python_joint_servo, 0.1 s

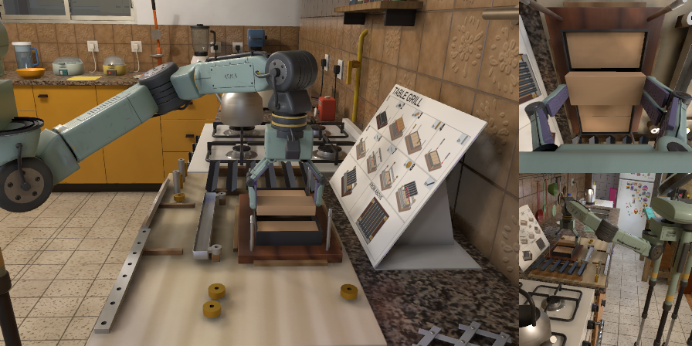R joints -31 113 81 89 -113 -99 -138, 725 -154 75, -1 0 -100, -97 23 1, 109. Torso joints 580. Base. Camera 481 -860 401, 25 91 -34, 97 -26 1
arm.servo_j([-0.539, 1.968, 1.422, 1.545, -1.975, -1.724, -2.406])
arm.gripper.move(0.109)
torso.move(0.580)
base.move(0.000, 0.000, 0.000)

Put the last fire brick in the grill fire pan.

arm.servo_j([-0.541, 1.961, 1.426, 1.553, -1.968, -1.718, -2.409])
arm.gripper.move(0.099)
